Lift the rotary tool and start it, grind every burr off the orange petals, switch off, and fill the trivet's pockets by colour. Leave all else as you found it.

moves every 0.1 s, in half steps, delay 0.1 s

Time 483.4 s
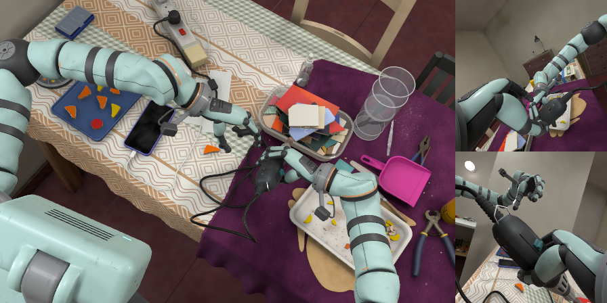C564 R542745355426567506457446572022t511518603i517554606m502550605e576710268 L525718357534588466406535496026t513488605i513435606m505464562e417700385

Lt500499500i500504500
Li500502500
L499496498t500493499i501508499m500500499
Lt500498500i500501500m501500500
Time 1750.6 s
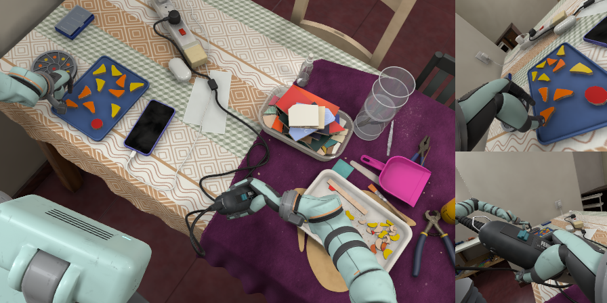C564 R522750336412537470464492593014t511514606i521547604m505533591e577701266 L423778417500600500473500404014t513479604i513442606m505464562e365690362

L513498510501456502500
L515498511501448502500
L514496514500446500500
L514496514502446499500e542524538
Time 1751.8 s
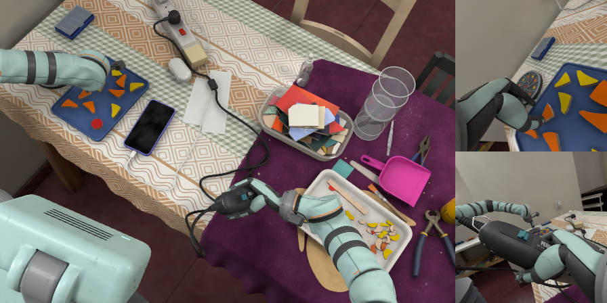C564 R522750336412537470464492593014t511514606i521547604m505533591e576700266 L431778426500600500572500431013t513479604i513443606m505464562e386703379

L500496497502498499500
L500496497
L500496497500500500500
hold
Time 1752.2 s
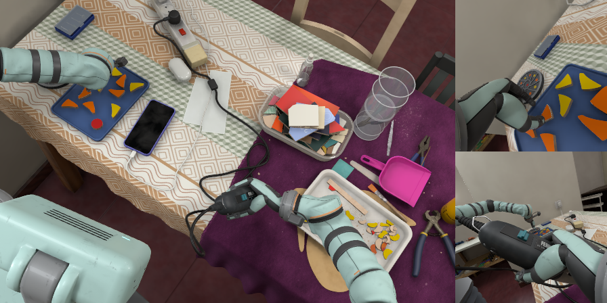C564 R522750336412537470464492593014t511514606i521547604m505533591e576700266 L432778426500600500576500435013t513479604i513443606m505464562e388703380

hold
L499504498
L497516497
L499526496
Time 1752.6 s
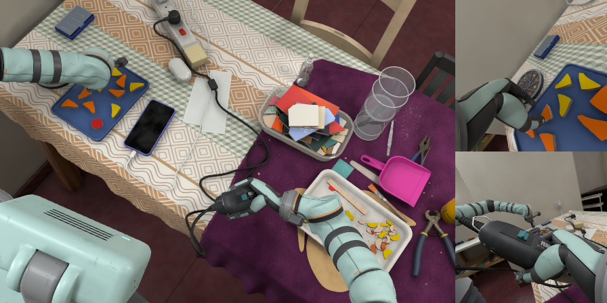C564 R522750336412537470464492593014t511514606i521547604m505533591e576700266 L432779427500600500576500435013t513479604i513443606m505464562e388705380

L499528496
L497522497
L497514497
L500504497
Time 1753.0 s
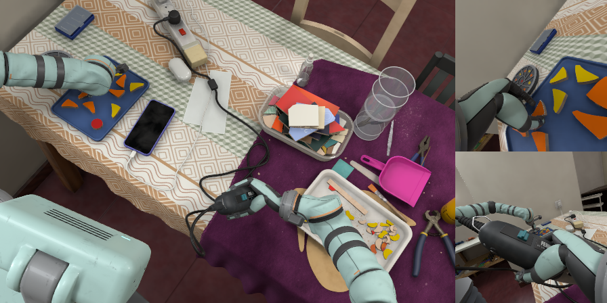C564 R522750336412537470464492593014t511514606i521547604m505533591e576700266 L431786426500600500576500435013t513479604i513443606m505464562e389707381

hold
hold
Li500502500
Lt500496501i500506500
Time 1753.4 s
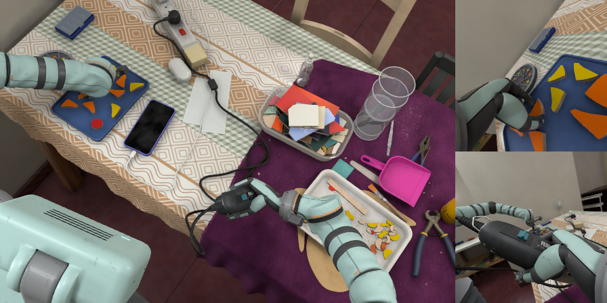C564 R522750336412537470464492593014t511514606i521547604m505533591e576700266 L432786426500600500576500435013t513479604i513443606m505464562e389708381

Li500506500
Lt500495500i501506500
Lt500498499i501503499
Lt500495498i501506498m500500499
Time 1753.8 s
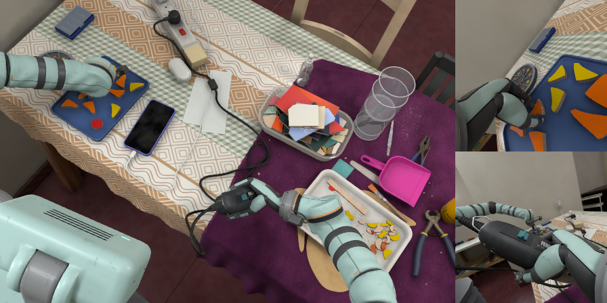C564 R522750336412537470464492593014t511514606i521547604m505533591e576700266 L432786426500600500576500435009t513477605i513447606m505464562e389708381

Lm500500498
Lt500493499m500500497
Lm500500497
hold
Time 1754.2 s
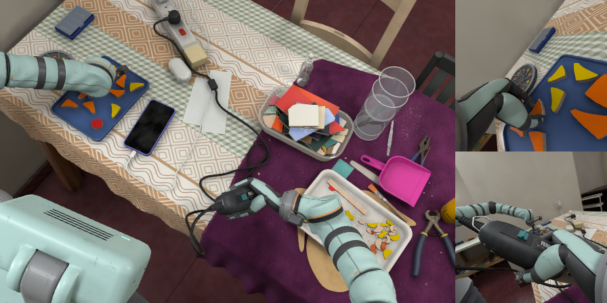C564 R522750336412537470464492593014t511514606i521547604m505533591e576700266 L432786426500600500576500435008t513476605i513448605m506463560e389708381

Lt501494499i501506499m500500498
Lm500500498
hold
hold
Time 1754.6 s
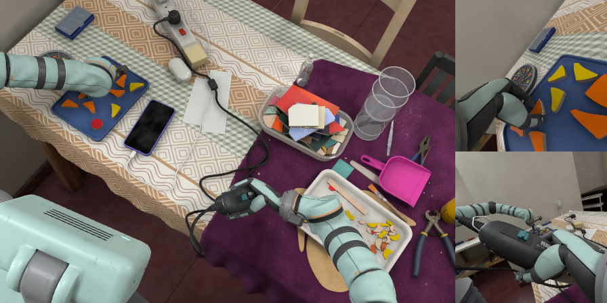C564 R522750336412537470464492593014t511514606i521547604m505533591e576700266 L432786426500600500576500435008t513476605i513448606m506463558e389708381

L500486497
L500474497
L499464496
L499460496
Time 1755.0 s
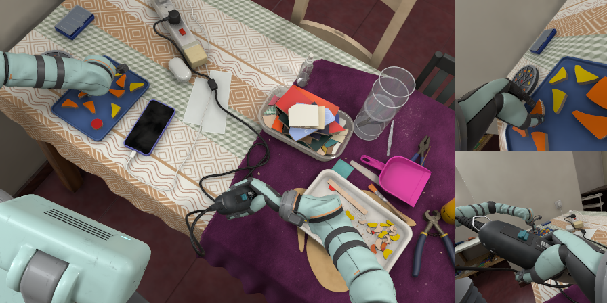C564 R522750336412537470464492593014t511514606i521547604m505533591e576700266 L432784426500600500576500435008t513476605i513448606m506463557e389706381

L499470498
hold
L500496497
hold
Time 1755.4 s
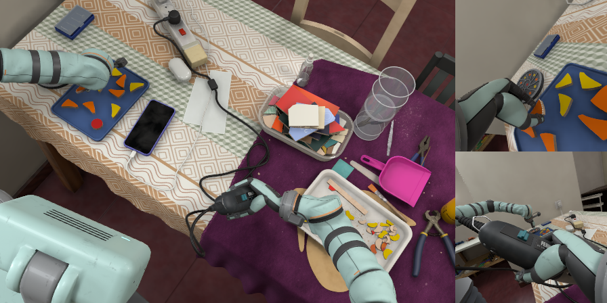C564 R522750336412537470464492593014t511514606i521547604m505533591e576700266 L431778426500600500576500435008t513476605i513448606m506463557e388704380

hold
L511496491501504502500
L528496484501512502500
L555496472500524500500
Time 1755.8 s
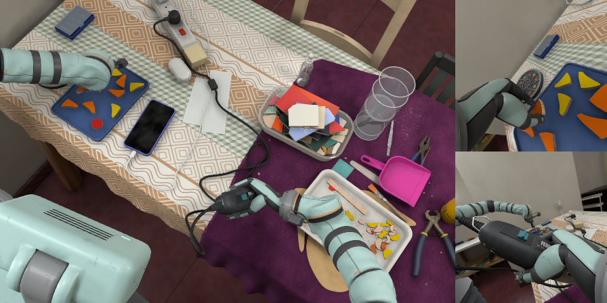C564 R522750336412537470464492593014t511514606i521547604m505533591e576700266 L433779425500600500574501433008t513476605i513448606m506463557e389704381

L580496458500534500500
L595498451500540500500
L599496450500542500500
L599496450499544498500
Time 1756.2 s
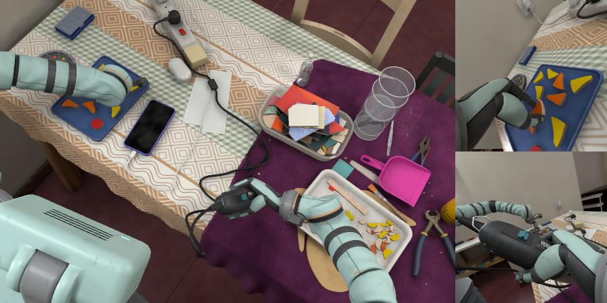C564 R522750336412537470464492593014t511514606i521547604m505533591e576700266 L451779417499600500554501416008t513476605i513448606m506463557e397707383

L599498450499544498500e559516513
L599498450500542500500
L599498450500542500500
L599496450499542498500
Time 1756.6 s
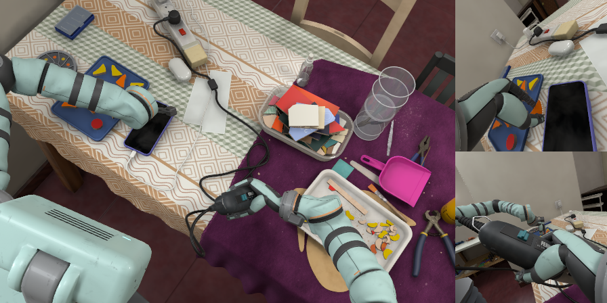C564 R522750336412537470464492593014t511514606i521547604m505533591e576700266 L470779408499600500528501404008t513476605i513448606m506463557e407710385

L598496451500544497500
L598496451500544497500
L598498451499542498500
L596500453499542498500t502494498i500506498
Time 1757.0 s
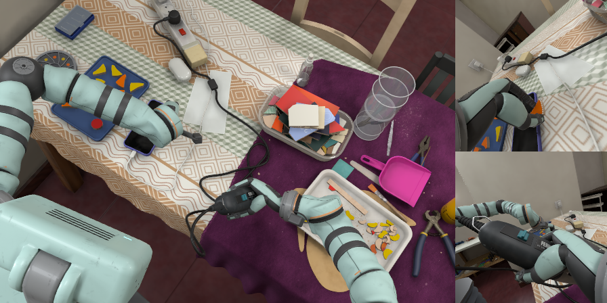C564 R522750336412537470464492593014t511514606i521547604m505533591e576700266 L495779396499600500491500400008t513476605i513448606m506463557e424716385

L590502455502540499500
L570508465502530499500
L542520478499518498500e533518490
L519526489499510498500e518516493
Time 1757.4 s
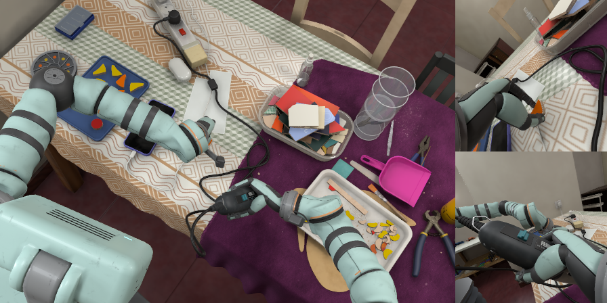C564 R523750336412537470464492593014t511514606i521547604m505533591e576700266 L513781387499600500466500406008t514476604i513448606m506463557e435720383

L505524496
L496518498
L497508500
L497500500
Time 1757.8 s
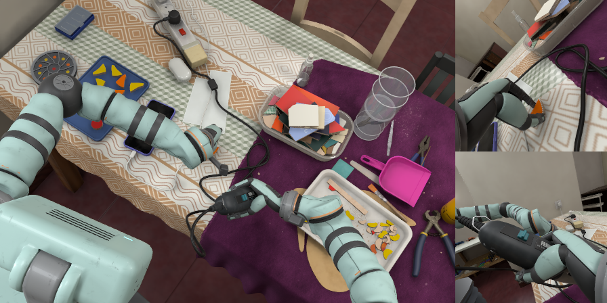C564 R522750336412537470464492593014t511514606i521547604m505533591e576700266 L514786386499600500463500407008t514476604i513448606m506463557e435722382

Lt499494499
L499496498
hold
Lt500495499i501505499
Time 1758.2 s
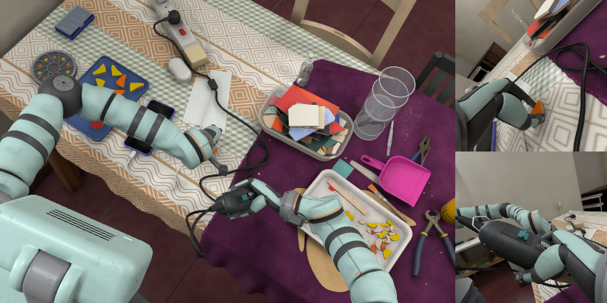C564 R522750336412537470464492593014t511514606i521547604m505533591e576700266 L514787386500600500463500407008t514476605i513448606m506463557e435723382

Lt500498499i500502499
Lt501500500i500499500
Lt500501500
Lt500502500i500498500
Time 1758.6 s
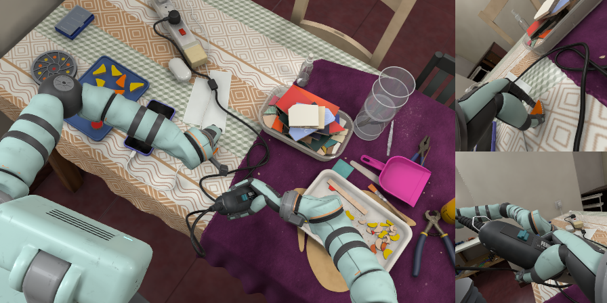C564 R522750336412537470464492593014t511514606i521547604m505533591e576700266 L515787386500600500463500407009t513477605i513447606m506463557e435723382

Lt500502500i500498500
Lt500504500i500496500
Lt500502500i500496500m500500502
Lt499500500m500501503
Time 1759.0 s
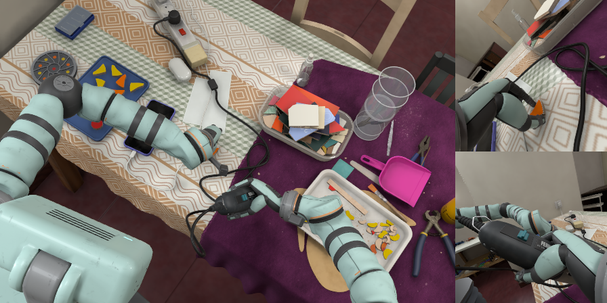C564 R522750336412537470464492593014t511514606i521547604m505533591e576700266 L515787386500600500463500407014t513480605i513444606m506463557e435723382

Lm500500504
Lm500500502
Lm500500502
Lm500500502
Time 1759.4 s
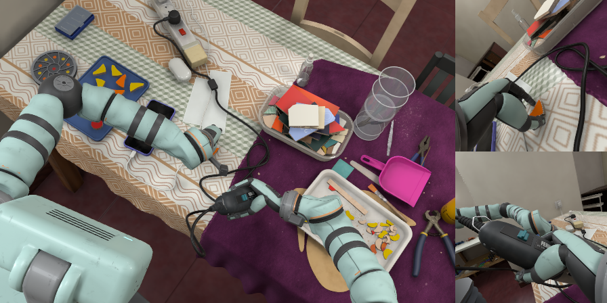C564 R522750336412537470464492593014t511514606i521547604m505533591e576700266 L515787386500600500463500407014t513480605i513442606m506464561e435723382

hold
hold
L497488497
L497478497
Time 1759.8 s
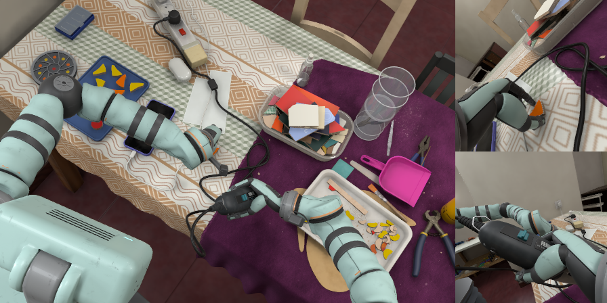C564 R522750336412537470464492593014t511514606i521547604m505533591e576700266 L515787386500600500463500407014t513480605i513442606m506464562e435723382

L499474498
L499476498
L499484498
L497492497
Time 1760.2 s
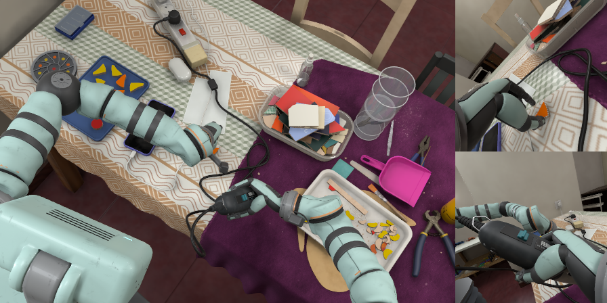C564 R522750336412537470464492593014t511514606i521547604m505533591e576700266 L515783386500600500463500407014t513480605i513442606m506464562e435720383

hold
L499496498
hold
Lt513495500i500494500m499499503
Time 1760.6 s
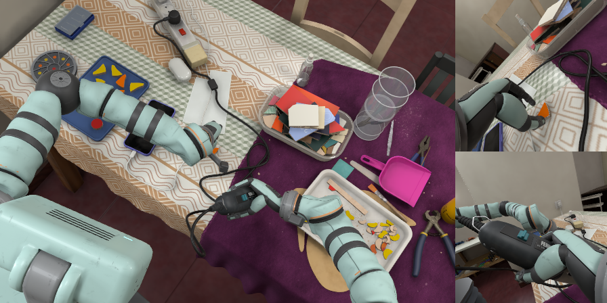C564 R522750336412537470464492593014t511514606i521547604m505533591e576700266 L514782386500600500463500407014t513480605i513442606m506464562e435720383

Lt533480494i500469496m498490527
Lt542463481i502452487m496454543
Lt530451468i507452480m497417524
Lt503450462i508466479m500418495
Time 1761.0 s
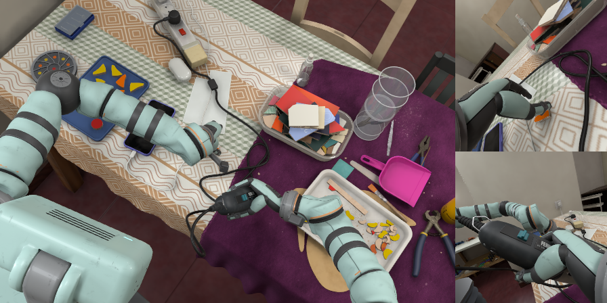C564 R522750336412537470464492593014t511514606i521547604m505533591e576700266 L515782386500600500463500407021t552455595i514404600m503440602e435720383

Li507484487
Lt491486489i504497497m502490493
Lt496497498i502504504m501505504
Lt497506508i502509508m500543517
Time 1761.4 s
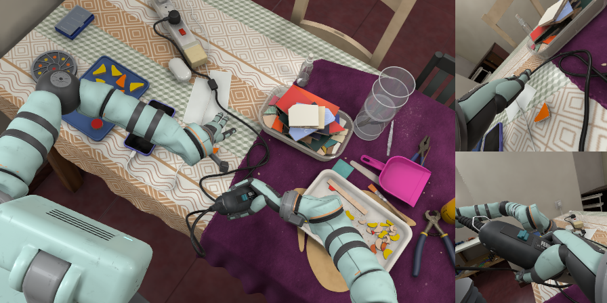C564 R522750336412537470464492593014t511514606i521547604m505533591e576700266 L515782386500600500463500407025t550415564i521382584m503374589e435720383

Lt491512513i502518513m501580497
Lt482516513i502520513m501578463
Lt482514510i501515509m500547451
Lt487506502m500513467
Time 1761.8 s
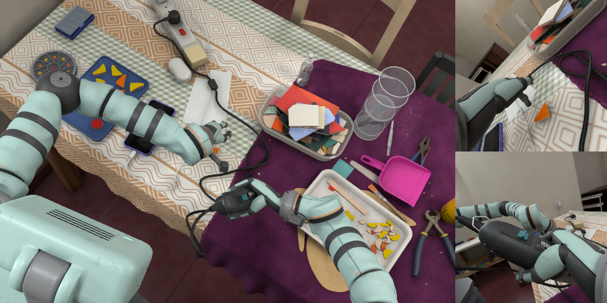C564 R522750336412537470464492593014t511514606i521547604m505533591e576700266 L515782386500600500463500407000t536428578i524402599m504462578e435720383

Lt495503500i500504502
Lt499502500m500500494
hold
L496496501499508498500t500502500m500499497
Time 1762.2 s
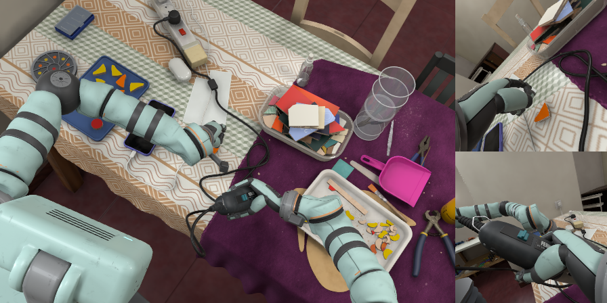C564 R522750336412537470464492593014t511514606i521547604m505533591e576700266 L515782386500600500463500407000t528433579i524407602m505467556e435720383

L494496502496520498500
L490496506490534501500
L487496509487546500500
L485496510486552499500
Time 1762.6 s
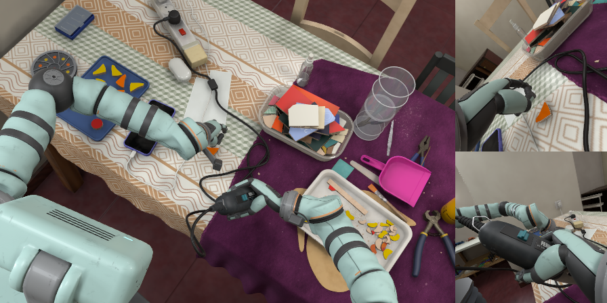C564 R523750336412537470464492593014t511514606i521547604m505533591e576700266 L513782388499600495446495416000t528435579i524408602m505466554e427719384

L486496512483554499500
L486496512483556499500
L488494510483556499500
L488496510484556500500
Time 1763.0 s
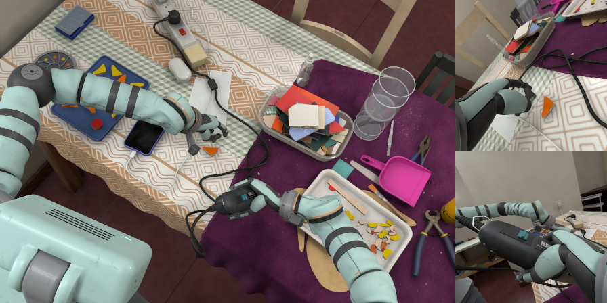C564 R522750336412537470464492593014t511514606i521547604m505533591e576700266 L511782390496599485420488441000t528435579i524408602m505466554e421718385

L488496510484556500500
L488496510484558500500
L488496510484558500500
L488496508483556499500
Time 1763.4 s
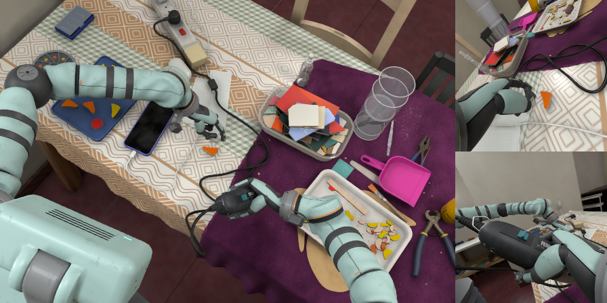C564 R522750336412537470464492593014t511514606i521547604m505533591e576700266 L508782393486596476402483487000t528435579i524408602m505466554e422722385

L490496506483556499500
L488496508486556499500
L488496505487552500500
L491496502490538501500
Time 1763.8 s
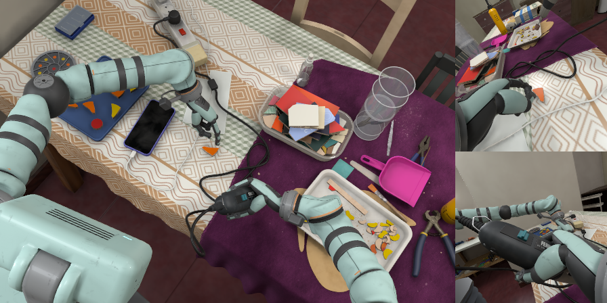C564 R522750336412537470464492593014t511514606i521547604m505533591e576700266 L506782395477593472404484525000t528435579i524408602m505466554e429726383

L494494500494524500500
L496496498497512500500
L496496498500504500500
hold
